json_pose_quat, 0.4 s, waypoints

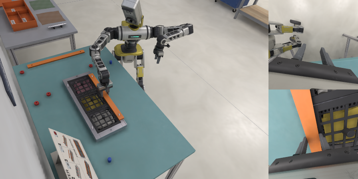R 596 -320 56, 0 0 -100, 36 -93 0, 40. L 329 164 142, 0 0 -100, 100 1 0, 50. Base. Camera 1661 -424 1267, -65 21 -73, 20 98 9
{"right": {"position": [0.596, -0.320, 0.056], "rotation": [0.000, 0.983, 0.185, 0.000], "gripper": 0.040}, "left": {"position": [0.329, 0.164, 0.142], "rotation": [0.001, 0.705, 0.709, 0.001], "gripper": 0.050}, "base": [0.000, 0.000, 0.000]}

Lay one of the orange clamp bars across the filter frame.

{"right": {"position": [0.596, -0.320, 0.055], "rotation": [0.001, 0.983, 0.185, 0.001], "gripper": 0.037}}
